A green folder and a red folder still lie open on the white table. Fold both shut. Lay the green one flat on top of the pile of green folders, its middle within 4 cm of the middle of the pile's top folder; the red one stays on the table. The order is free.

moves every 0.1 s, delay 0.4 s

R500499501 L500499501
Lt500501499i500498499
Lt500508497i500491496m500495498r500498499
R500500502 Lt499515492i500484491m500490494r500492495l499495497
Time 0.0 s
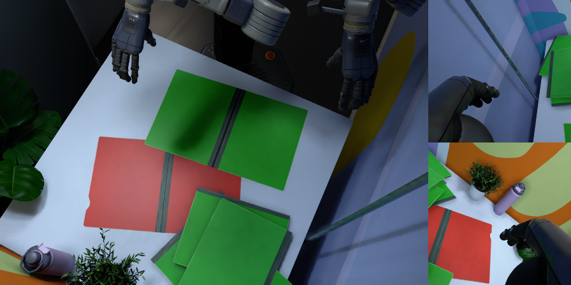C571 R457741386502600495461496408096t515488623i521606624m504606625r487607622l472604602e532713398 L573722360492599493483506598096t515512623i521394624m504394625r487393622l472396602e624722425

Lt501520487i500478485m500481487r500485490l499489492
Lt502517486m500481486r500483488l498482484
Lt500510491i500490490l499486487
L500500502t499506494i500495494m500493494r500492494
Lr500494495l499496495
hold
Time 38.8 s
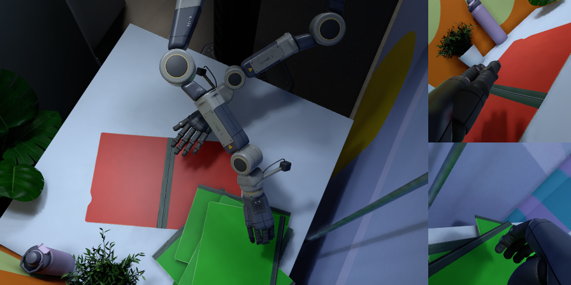C571 R538816293507597477525476406054t515512624i521581625m503581625r488582621l472584609e479750387 L486828369477593472560536572030t556396575i527356596m504346602r482355597l460377585e584766429

Rt526514500i501516499m500509502r500504501
Rt549537488i503537492m500533501r499515500l498507498
Rt551559471i505552478m501554490r497543492l494517494
Rt525570456m501557478r496548484l490530484
Rt491560459i503522484m501538477r496539481l491529481
Rt483536474i501508493m500518486l494519485
Rt488514490i501505494m500507493r499510491l497509492
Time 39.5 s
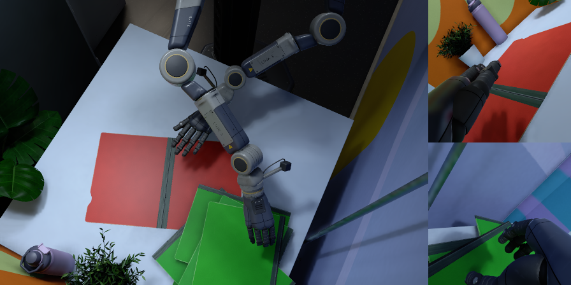C571 R538815293507597477525476406056t541525624i522598624m503593628r488587622l472585609e479750387 L486828369477593472560536571030t556396575i527356596m504346602r482355597l460377585e584766429

Rt495505497i501504495r499506495l498505495
R501501502r500504496 L501501501
R501507502t498501500r500503497l500501498e502508500 L501507501e500507500
R500515502t501499501e502517500 L500515502e500516499
R500522502t500499501e502522500 L500522502e499521500
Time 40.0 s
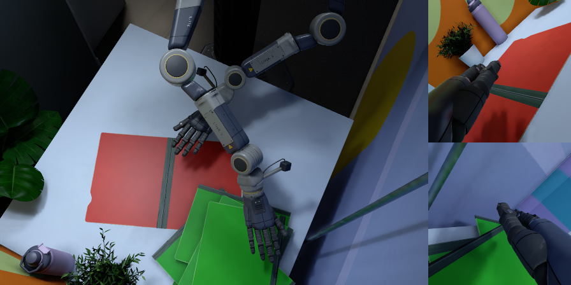C571 R538815293507597476525476406029t558603574i526641601m504653603r483640601l460621588e479750387 L486828369477593472560536571030t556396575i527356596m504346602r482355597l460377585e584766429

R500523501t499500500e504523500 L500523501e498522501
R501522502e504522500 L501523501e498522501
R501518502e502520500 L501519501e500520500
R501511502e500516499 L501511501e502515497
L501503501
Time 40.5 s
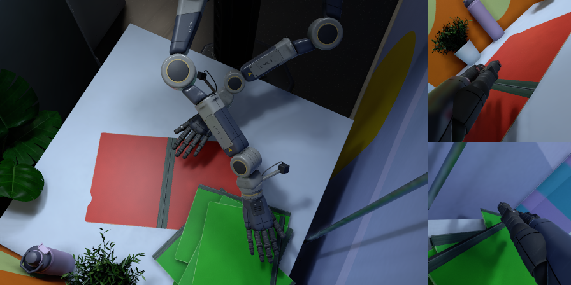C571 R538822293507597477525476406028t557604574i527640601m504653602r483645598l460622585e479757388 L486834369477593472560536571030t556396575i527356596m504346602r482355597l460377585e584772429

hold
hold
hold
hold
R500504501 L501502502501500500500
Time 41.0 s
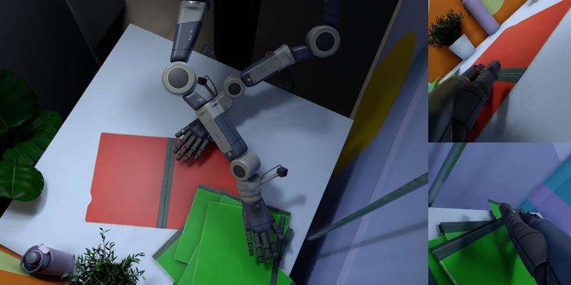C571 R538831293507597477525476406028t555604574i527640601m504653602r483645598l460623585e479766388 L486843369477593472560536572030t556396575i527356596m504346602r482355597l460377585e585781429

R500509502 L502506503501500499500
R501515502500500501500 L503511504502500498500
R501520501 L503515505503500498500
R500520503501500501500 L504517505504500497500
R499517505502500501500 L504518507504501497500
